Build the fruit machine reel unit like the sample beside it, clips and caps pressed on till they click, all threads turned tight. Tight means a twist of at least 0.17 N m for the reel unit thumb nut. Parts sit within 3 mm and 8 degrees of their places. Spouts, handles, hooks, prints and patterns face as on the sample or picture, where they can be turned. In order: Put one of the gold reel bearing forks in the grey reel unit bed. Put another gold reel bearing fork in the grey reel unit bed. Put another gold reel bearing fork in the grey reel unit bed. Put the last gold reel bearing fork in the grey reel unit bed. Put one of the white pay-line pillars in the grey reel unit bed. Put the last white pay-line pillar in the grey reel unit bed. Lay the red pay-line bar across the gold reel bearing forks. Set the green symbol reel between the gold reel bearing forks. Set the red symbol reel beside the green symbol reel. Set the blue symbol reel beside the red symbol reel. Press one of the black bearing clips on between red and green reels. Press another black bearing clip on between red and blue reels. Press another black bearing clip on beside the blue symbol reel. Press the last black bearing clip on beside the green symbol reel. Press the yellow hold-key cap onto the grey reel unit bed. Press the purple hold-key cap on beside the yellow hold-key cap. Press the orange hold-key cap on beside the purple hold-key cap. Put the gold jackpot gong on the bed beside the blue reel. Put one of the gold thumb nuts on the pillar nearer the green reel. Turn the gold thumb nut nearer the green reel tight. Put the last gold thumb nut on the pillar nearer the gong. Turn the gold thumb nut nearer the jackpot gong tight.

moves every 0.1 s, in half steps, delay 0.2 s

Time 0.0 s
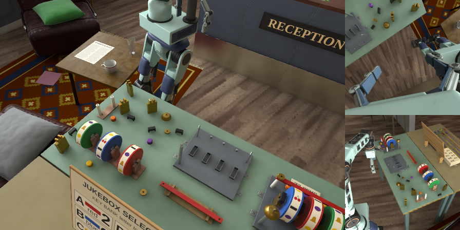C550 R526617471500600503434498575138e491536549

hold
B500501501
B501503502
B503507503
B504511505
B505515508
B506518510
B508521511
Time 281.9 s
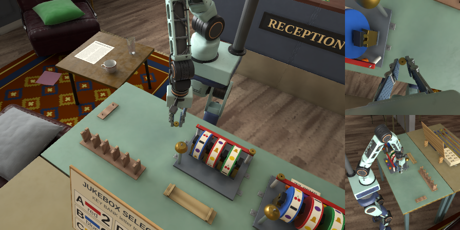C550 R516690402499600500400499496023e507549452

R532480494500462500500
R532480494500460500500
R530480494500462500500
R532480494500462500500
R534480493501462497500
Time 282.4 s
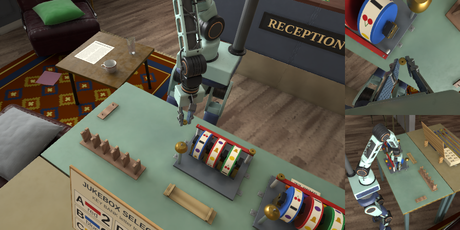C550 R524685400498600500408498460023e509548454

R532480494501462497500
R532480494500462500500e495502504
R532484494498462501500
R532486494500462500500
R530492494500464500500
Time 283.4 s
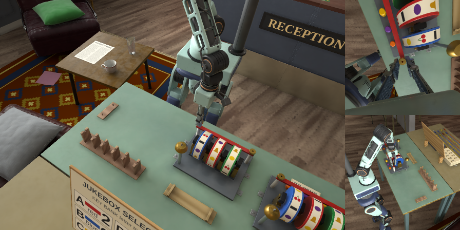C550 R539681397499600499447499415023e508549451

R500504500
hold
hold
hold
R498504501
R496506502
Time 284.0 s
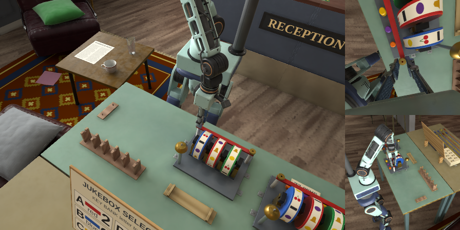C550 R539683397499600499447499415023e508550450

R496508502
R498508501
R500508500
R500508500
hold
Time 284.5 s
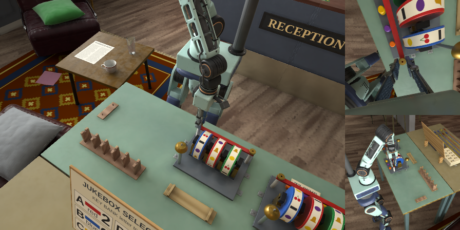C550 R539685397499600499447499415023e507551448

hold
hold
R500502500500544500500
R500502500500588500500
R500502500500606500500e537484496
R500502500500608500500
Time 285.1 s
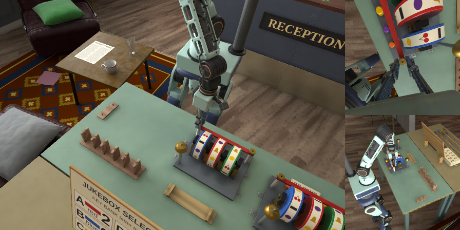C550 R538685397499600500430499429023e511549448

R498502501500610500500
R498502501500610500500
R498502501501608502500
R499502503501606502500
R499502503500608500500e527494498
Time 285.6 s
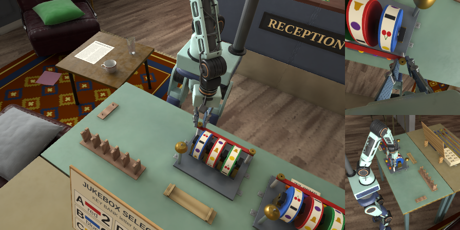C550 R539685397499600500402499521023e522545447

R499502503501610502500
R498502501501606502500
R498502501501606502500
R498502501501608502500
R498502501501608502500
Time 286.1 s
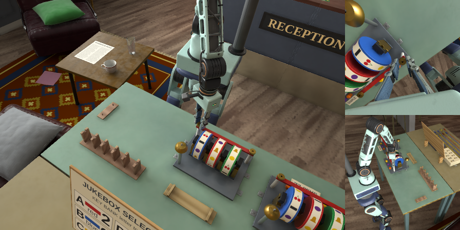C550 R539685397500600500465500594023e530543447

R498502501501608502500e521498498
R498502501501600502500
R498502501501562502500
R498502501501522502500
hold
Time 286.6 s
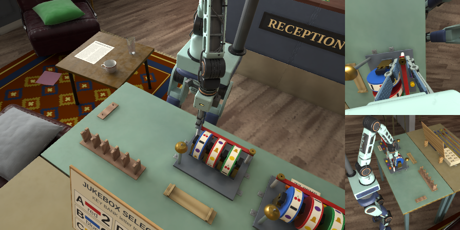C550 R539685397500600500556500583023e536543446

hold
R498502501500500500510
hold
hold
hold
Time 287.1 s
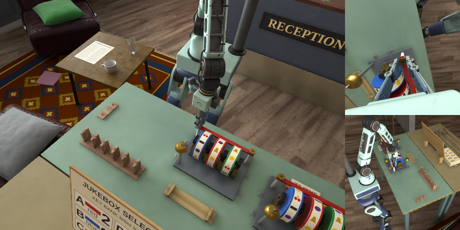C550 R538685397500600500560500580030e535543446

R500500500501474502500
R500500500500432500500
R502500499500404500500
R500500500500394500500
R502500499502396499500
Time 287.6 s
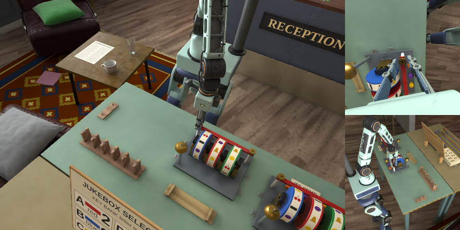C550 R538685397499600500520500598033e533543446

R500500500501392497500e466506501
R500500500499394498500
R500500500500394500500
R502500499500394500500
R500500500502394499500e460510503
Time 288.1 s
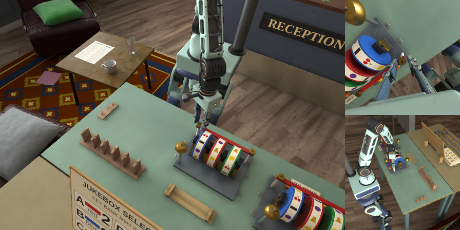C550 R539685397499600500429499570033e526544447

R500500500502394499500
R500500500499394498500
R502500499499394498500
R500500500500394500500
R500500500500392500500e454520499
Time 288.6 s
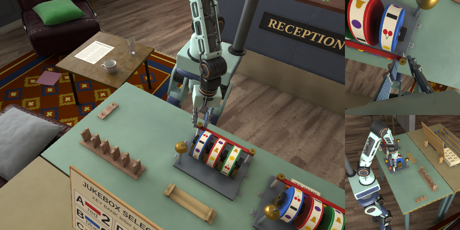C550 R539685397499600500402499479033e517547448

R500500500502394499500
R500500500500396500500
R500500500500394500500
R500500500500394500500e451528501
R500500500500392500500
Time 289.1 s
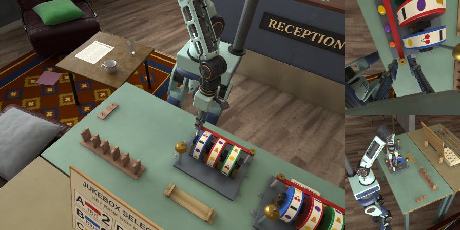C550 R539685397499600500464499407033e505552448

R500500500500396500500
R502500499500394500500
R500500500500394500500e450540499
R500500500502392499500
R500500500502394499500
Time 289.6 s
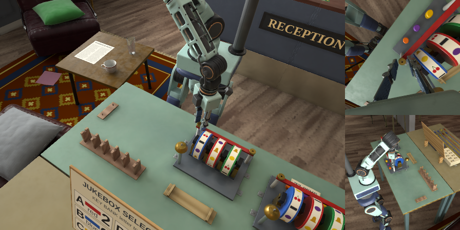C550 R539685397499600500559500420033e492561448

R502500499500394500500
R502500499499416498500
R500502500500460500500
hold
R500500500
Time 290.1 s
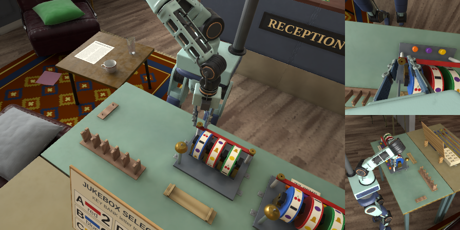C550 R539685397499600500599501484033e484570447

R500500500499500498467
hold
R500500500500500500500
hold
hold
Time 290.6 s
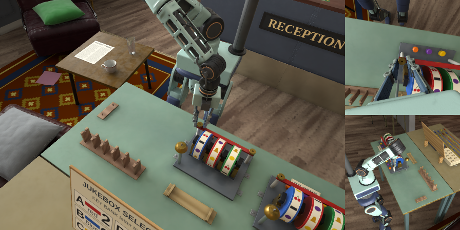C550 R538685397499600500599501485024e484570447

hold
R502500499500526500500e504496500
R502500499500570500500
R503500501500600500500
R503500501500608500500
